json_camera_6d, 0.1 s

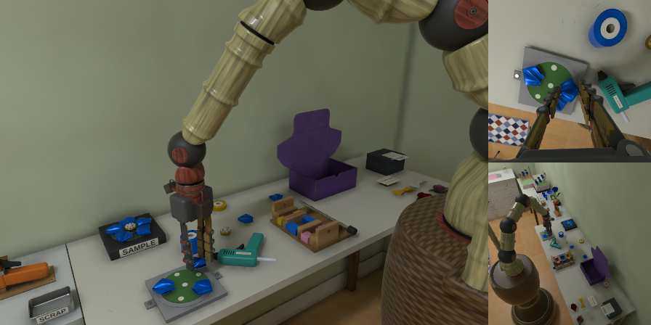R -113 231 820, 4 94 35, 63 -29 72, 38. Base. Camera 564, -3 -94 -35
{"arm": {"position": [-0.113, 0.231, 0.820], "rotation": [-0.773, -0.195, 0.604, 0.634, -0.290, 0.717], "gripper": 0.038}, "base": [0.000, 0.000, 0.000]}

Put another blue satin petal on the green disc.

{"arm": {"position": [-0.115, 0.249, 0.825], "rotation": [-0.772, -0.195, 0.605, 0.635, -0.290, 0.716], "gripper": 0.037}, "base": [0.000, 0.000, 0.000]}
